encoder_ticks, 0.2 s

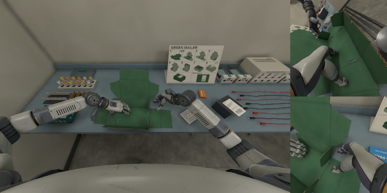R joints 21 34 -36 107 50 -61 48, 498 -79 58, -22 58 -78, 98 10 -19, 64, tips 15 12 128, 21 89 127, 4 94 126, -12 100 122, -28 100 105. L joints 49 56 -77 103 90 -43 -55, 460 171 15, 12 -2 -99, -7 100 -2, 96, tips 15 12 122, 21 -106 124, 4 -106 125, -12 -107 122, -28 -104 102. Torso joints 732. Base. Head 0 52. Camera 122 -1 637, 62 0 -79, 0 -100 0
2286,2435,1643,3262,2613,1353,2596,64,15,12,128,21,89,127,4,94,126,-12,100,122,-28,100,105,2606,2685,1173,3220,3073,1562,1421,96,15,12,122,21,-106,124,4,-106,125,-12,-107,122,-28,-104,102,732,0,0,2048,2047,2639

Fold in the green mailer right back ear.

2373,2377,1629,3155,2705,1306,2555,89,15,-5,125,21,99,126,4,99,125,-13,100,122,-27,99,104,2600,2679,1165,3204,3066,1563,1425,89,18,9,123,21,-105,124,3,-96,127,-12,-107,122,-28,-104,102,731,0,0,2048,2046,2639
